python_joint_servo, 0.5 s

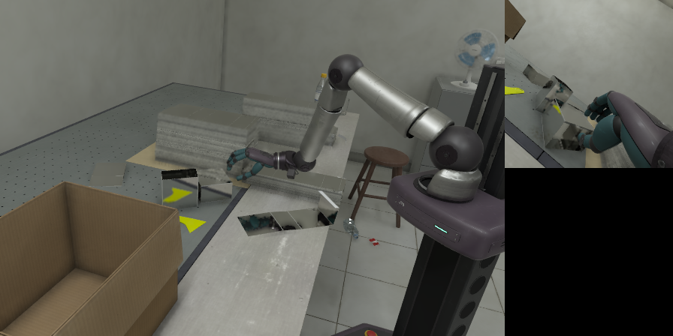R joints 73 71 -7 88 -48 -74 20, 357 -552 82, 62 -37 -69, 60 -35 73, 34, tips 15 22 125, 21 71 126, 4 72 125, -12 72 122, -28 74 109. Torso joints 688. Camera 918 551 679, -45 -79 -42, -89 46 8
arm.servo_j([1.276, 1.240, -0.121, 1.535, -0.832, -1.284, 0.345])
arm.gripper.move(0.034)
arm.move_thumb(0.015, 0.022, 0.125)
arm.move_index(0.021, 0.071, 0.126)
arm.move_middle(0.004, 0.072, 0.125)
arm.move_ring(-0.012, 0.072, 0.122)
arm.move_little(-0.028, 0.074, 0.109)
torso.move(0.688)

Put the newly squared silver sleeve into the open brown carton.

arm.servo_j([1.244, 1.304, -0.103, 1.419, -0.816, -1.226, 0.370])
arm.move_thumb(0.015, 0.023, 0.125)
arm.move_index(0.022, 0.071, 0.126)
arm.move_middle(0.003, 0.071, 0.125)
arm.move_ring(-0.012, 0.073, 0.122)
